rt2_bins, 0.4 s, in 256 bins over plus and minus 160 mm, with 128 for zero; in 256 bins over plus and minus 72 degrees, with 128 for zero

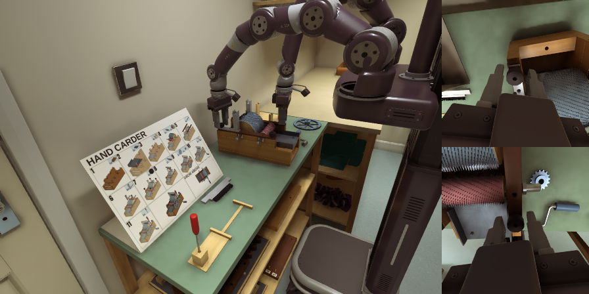R 361 -18 138, 0 0 -100, 23 -97 0, 36. L 578 140 144, 0 -1 -100, -27 -96 1, 37. Base. Camera -5 954 581, 52 -71 -48, -83 -56 -7

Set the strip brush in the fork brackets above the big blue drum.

0 128 128 135 128 128 127 156 128 128 134 128 128 128 156 128 128 128
